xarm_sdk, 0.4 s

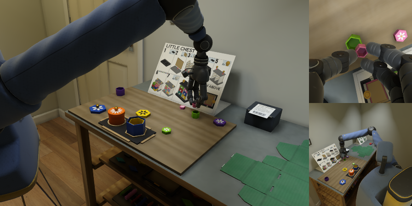R 848 -12 82, 0 1 -100, 5 100 1, 8, tips 0 -16 176, 15 18 178, -15 11 177. Base. Camera 300 -876 545, 33 84 -42, 93 -36 2
arm.set_servo_cartesian([847.6, -12.3, 82.5, 179.3, 0.0, 176.9])
arm.set_gripper_position(46)
arm.move_thumb(0.0, -16.3, 175.7)
arm.move_index(15.2, 18.0, 177.8)
arm.move_middle(-15.2, 10.8, 176.7)
base.move(0.0, 0.0, 0.0)

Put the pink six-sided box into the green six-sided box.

arm.set_servo_cartesian([847.8, -28.7, 67.2, 177.1, -1.5, 173.3])
arm.set_gripper_position(0)
arm.move_thumb(0.0, -14.2, 174.6)
arm.move_index(15.2, 13.0, 176.0)
arm.move_middle(-15.2, 11.3, 176.8)
